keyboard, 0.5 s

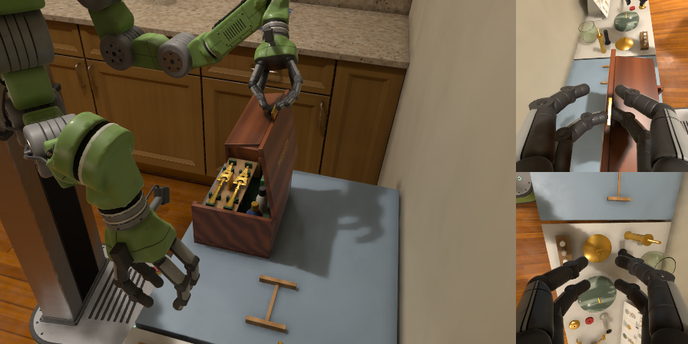R -118 541 408, 25 97 -5, 94 -26 -24, 35, tips 18 -25 147, 18 25 147, -18 25 147, -18 -25 147. L 58 448 824, 5 68 -73, -96 23 16, 33, tips 18 24 147, 18 -24 146, -18 1 138, -18 20 148. Base. Camera 1570, 2 61 79, 100 -3 0

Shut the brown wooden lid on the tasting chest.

R> x1 L> a79 f30 w21 k4 e4 l19 x1
